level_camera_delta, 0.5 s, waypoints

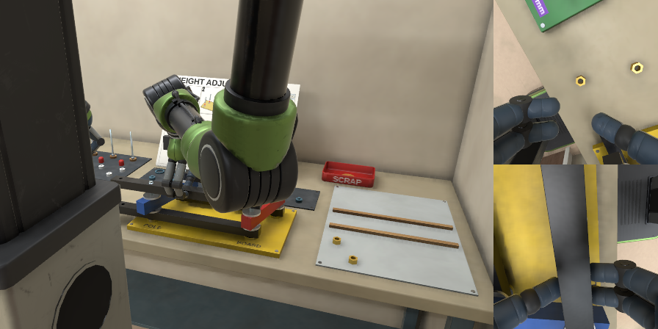R -134 411 824, -2 100 -9, -29 -10 -95, 19, tips 0 -19 129, 12 18 130, -12 18 130. L -401 372 901, -5 100 -5, 73 7 67, 27, tips 0 22 130, 12 -22 131, -12 -22 131. Base. Camera 496, 1 38 93, 100 -2 0

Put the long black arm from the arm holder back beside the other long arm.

R500510500500500500485t500510495i500492496m500492496 L500500500500500500501t500500500i500501500m500500500 B500500500
